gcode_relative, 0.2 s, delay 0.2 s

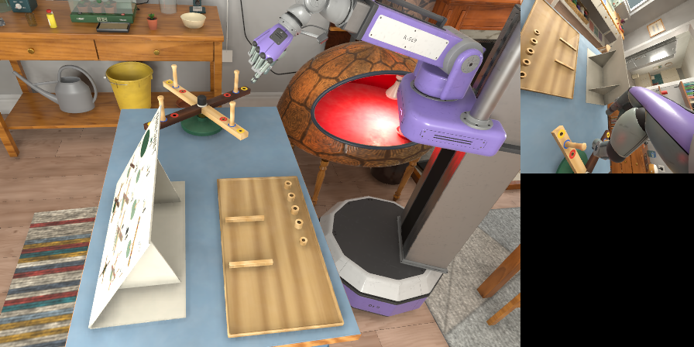R 608 295 291, 39 -12 -91, 29 96 0, 28, tips 15 15 122, 15 80 123, 6 36 87, -9 31 79, -18 32 70. Camera 427 1177 730, 13 -73 -67, -97 -24 8

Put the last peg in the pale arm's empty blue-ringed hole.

G4 P0
